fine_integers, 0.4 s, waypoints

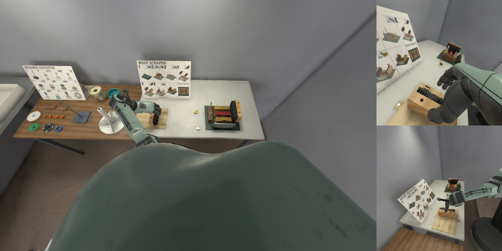R 674 -106 119, 23 -19 -95, -53 -85 4, 68, tips 19 12 149, 28 100 150, 5 100 150, -16 101 146. Base. Camera 84 -35 890, 39 -26 -89, -55 -83 0
67356,-10561,11894,28743,-8164,4152,6848,1949,1247,14860,2764,9982,15020,489,10027,15007,-1596,10060,14583,0,0,0

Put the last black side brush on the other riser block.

67150,-10561,7889,28908,-8120,4225,6874,1959,1244,14860,2761,10003,15020,492,9998,15010,-1593,10081,14584,-25,0,-4
